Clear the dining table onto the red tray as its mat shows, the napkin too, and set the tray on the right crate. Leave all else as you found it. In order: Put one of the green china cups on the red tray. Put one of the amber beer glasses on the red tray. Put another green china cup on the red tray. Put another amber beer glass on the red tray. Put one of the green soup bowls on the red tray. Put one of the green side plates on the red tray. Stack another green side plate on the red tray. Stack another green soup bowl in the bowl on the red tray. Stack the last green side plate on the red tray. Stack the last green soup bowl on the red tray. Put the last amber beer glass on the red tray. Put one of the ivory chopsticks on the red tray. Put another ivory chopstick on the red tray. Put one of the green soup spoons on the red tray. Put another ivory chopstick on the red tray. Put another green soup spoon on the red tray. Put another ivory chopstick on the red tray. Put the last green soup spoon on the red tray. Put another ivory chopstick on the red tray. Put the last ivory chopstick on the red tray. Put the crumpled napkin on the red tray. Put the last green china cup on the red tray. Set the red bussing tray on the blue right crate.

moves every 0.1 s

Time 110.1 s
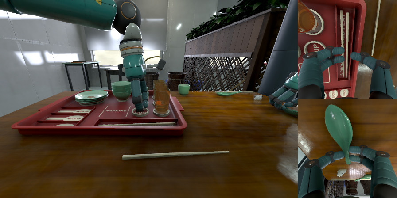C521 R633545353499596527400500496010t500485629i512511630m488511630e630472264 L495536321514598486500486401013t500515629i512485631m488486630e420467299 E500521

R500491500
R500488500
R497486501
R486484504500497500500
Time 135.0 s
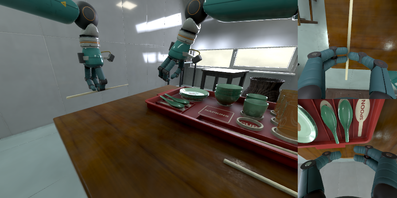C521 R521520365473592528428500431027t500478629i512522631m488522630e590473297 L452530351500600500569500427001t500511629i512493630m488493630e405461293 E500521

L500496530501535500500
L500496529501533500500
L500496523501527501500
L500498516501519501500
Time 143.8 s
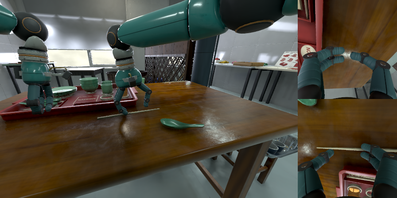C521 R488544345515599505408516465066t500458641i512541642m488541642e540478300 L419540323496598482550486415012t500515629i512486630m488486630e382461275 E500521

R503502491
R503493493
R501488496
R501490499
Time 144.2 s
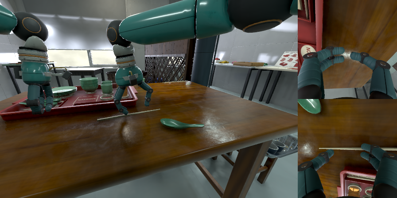C521 R489541343515599506408516465066t500458641i512541642m488541642e544478301 L419540323496598482550486415012t500515629i512486630m488486630e382461275 E500521

hold
R500500500
hold
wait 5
R499495499500506501500t500505495i500492489m500491489
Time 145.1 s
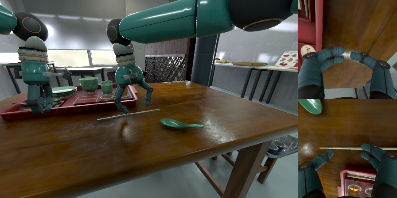C521 R489540343515599506408516465066t500458641i512541642m488541642e544478301 L419540323496598482550486415012t500515629i512486630m488486630e382461275 E500521

R498489499500514501500t500511489i500488488m500488488
R497488500499522502500t500511489i500489490m500489490
R495492499499528503500t500508492i500490496m500490496
R494494498500531503500i500490499m500490499
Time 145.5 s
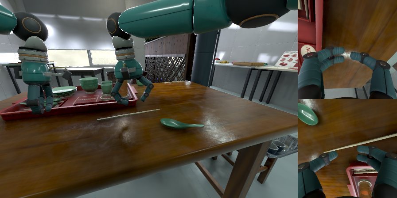C521 R487536342513599500401513494041t500470630i512528631m488528631e542476300 L419540323496598482550486415012t500515629i512486630m488486630e382461275 E500521

R494494498501532503500t500502499i500494499m500495499e499497500
R494495498501533504500t500504501i500495500m500495500e501497501
R494495498501533503500t500507501i500496500m500496500
R493495497502532503500
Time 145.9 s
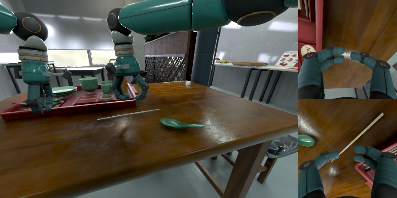C521 R485534341507600497410508543029t500474630i512521631m488521631e542476300 L419540324496598482550486415012t500515629i512486630m488486630e382461275 E500521

R493496497502532503500
R493495497502532503500t500504500
R493495497502532502500
R494495498503529502500t500499499i500498500m500499500
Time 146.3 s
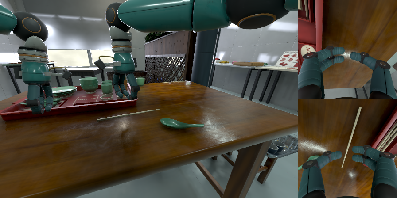C521 R481531340502600497440503580022t500479630i512518631m488518630e543477301 L419540323496598482550486415012t500515629i512486630m488486630e382461275 E500521

R494496498503525502500t500501498i500497499m500497499
R496497499502517501500t500500499i500499500m500499500e501497501
R498499499500509500500t500502500i500501500m500501500
R499499500500504500500
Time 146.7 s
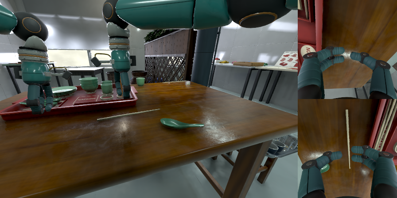C521 R480530339500600500463500593020t500480629i512517630m488517630e543476301 L419540323496598482550486415012t500515629i512486630m488486630e382461275 E500521

hold
hold
hold
R501510500
R501521501500499500500
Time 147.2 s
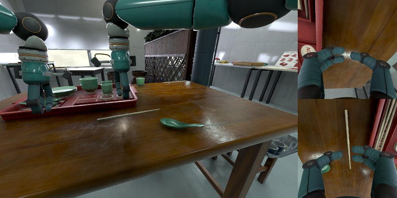C521 R480532339500600500465500593020t500481629i512518631m488518630e544477301 L419540324496598482550486415012t500515629i512486630m488486630e382461275 E500521

R501530502 L500500500
R501533502500498500500
R501530501
R501523501
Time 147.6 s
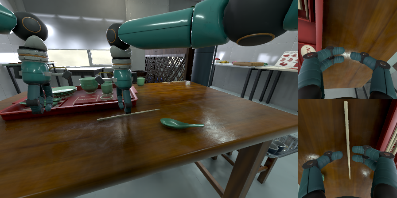C521 R480545340500600500462501593020t500481629i512518631m488518630e542484299 L419539323496598482550486415012t500515629i512486630m488486630e382461275 E500521

R501516501
R500512500
R500506500
R500502500500499500500
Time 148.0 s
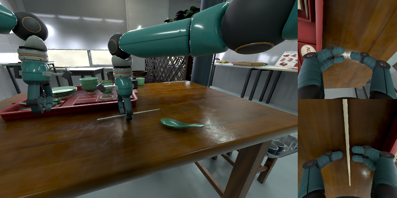C521 R480550340500600500463500593020t500481629i512518630m488518630e542486298 L419539324496598482550486415012t500515629i512486630m488486630e382461275 E500521

Rt500500501m500500501
R500502500500500500500
Rt500504501i500497501m500497501 Lt500504500i500496500m500496500
Ri500496501m500495501 Lt500507500i500493500m500493500
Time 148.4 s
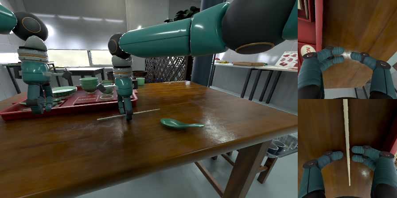C521 R480550340500600500462500592017t500482629i512517630m488517630e542486298 L419539324496598482550486415015t500517629i512484630m488484630e382461275 E500521

R500501500t500504500i500495500m500495500
Rt500503500i500495500m500495500
Rt500503500i500495500m500495500
Ri500495500m500495500
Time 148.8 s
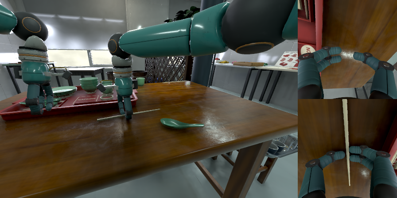C521 R480550340500600500462500592008t500486629i512511630m488511630e542486298 L419539323496598482550486415026t500522629i512479631m488479630e382461275 E500521

Rt500503500i500495500m500495500
Rt500503500i500495500m500495500
Rt500501500i500496500m500495500
Ri500500499m500500499
Rt500502499i500499499m500499499
R500501499t500503498
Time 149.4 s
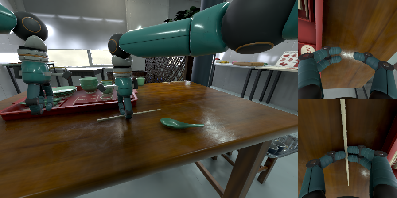C521 R480550340500600500462500592003t500488629i512508630m488508630e542486298 L419539324496598482550486415026t500522629i512479631m488479630e382461275 E500521

Ri500498499m500498499
hold
R500500500
R500496500
R500491500
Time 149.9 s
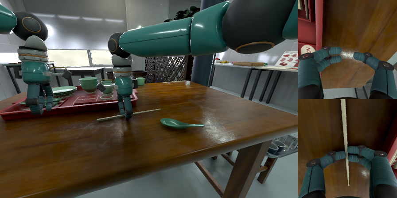C521 R480549340500600500462500592002t500488629i512508630m488508630e542486298 L419539323496598482550486415026t500522629i512479631m488479630e382461275 E500521

R500487500
R501485500
R503476501500502500500
R509468500500504500500e514482506 L503500500
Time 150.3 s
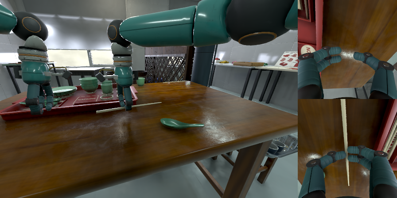C521 R481540340500600500464500593002t500488629i512508630m488508630e544483300 L419539323496598482550486415026t500522629i512479631m488479630e382461275 E500521

R528475499500507500500 L515499499501503499500
R549488498499511500500 L530499498503507497500
R558497497499512500500 L545498497504511496500
R559499497500512500500 L555497496504513496500
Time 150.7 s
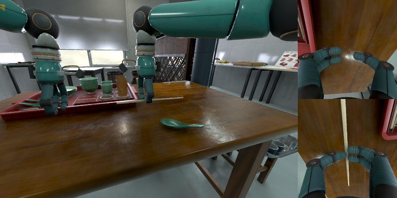C521 R502534339500600500479500598002t500488629i512508630m488508630e563481302 L434539323498599486539488409026t500522629i512479631m488479630e384462278 E500521

R558500497499513500500 L558497496504514495500
R558500497499513500500e553499489 L558497496504514495500e523503520
R558500497500512500500 L559497496503514494500e525503520
R559499497499512500500 L559497496503514494500e529505521
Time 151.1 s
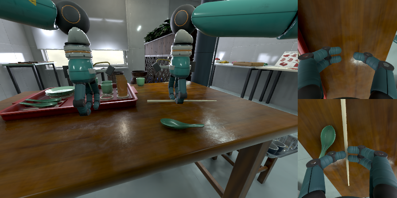C521 R528534338500600500498500600002t500488629i512508630m488508630e587481297 L460538321504600492517491402026t500522629i512479631m488479630e395464287 E500521

R558500497499512500500 L558498496503514494500e531506520
R558500497500512500500 L558498496503514494500
R558499497500512500500 L558497496502514494500
R558500497499513499500 L558497496502515493500
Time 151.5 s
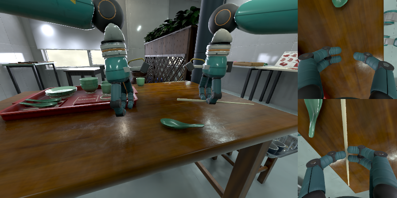C521 R553534337500600500516500599002t500488629i512508630m488508630e606480287 L486537320511599494495494400026t500522629i512479631m488479630e410467295 E500521

R558500498499513499500 L558497497502515493500
R555500498500511500500 L558498497501514493500
R545499498500509500500 L558497497501514493500
R532499498500506499500 L557497496501514494500
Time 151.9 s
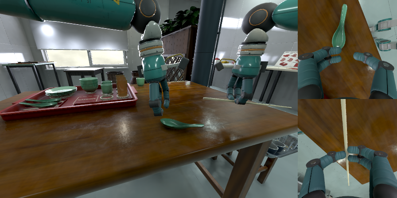C521 R575534336500600500532500595002t500488629i512508630m488508630e619477277 L512535319519598492473498404026t500522629i512479631m488479630e428471301 E500521

R517500499500503499500 L553498496500513494500e543503505
Re503497497 L546498497500511494500
L530499499500507496500
L515499499500503498500
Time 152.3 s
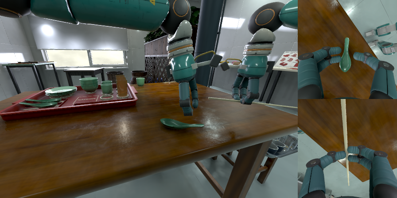C521 R578534336500600500533500594002t500488629i512508630m488508630e621476275 L529535318524596488459499409026t500522629i512479631m488479630e444472302 E500521

L506500500500501499500
L503500500501501499500
L501500500
hold
hold
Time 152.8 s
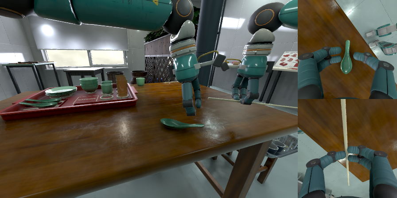C521 R578534336500600500533500594002t500488629i512508630m488508630e621476275 L531535318525596489458500409026t500522629i512479631m488479630e445472302 E500521

hold
L499510500
L498521500
L498525500500501500500
